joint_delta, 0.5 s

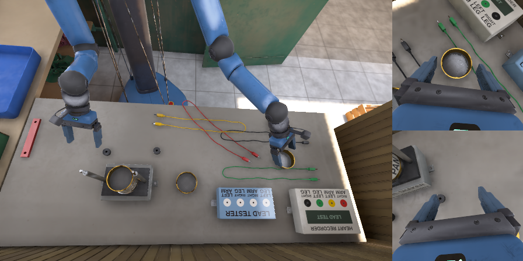R joints 1 -1 125 -14 -90 -160, 516 -276 80, 53 -25 -81, -43 -90 0, 94. L joints 19 42 52 -8 -53 -168, 772 475 56, 59 31 -74, 47 -88 0, 94. Torso joints 633. Camera 835 -9 780, -33 20 -92, 29 95 10

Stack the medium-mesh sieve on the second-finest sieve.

L504559340490602515500
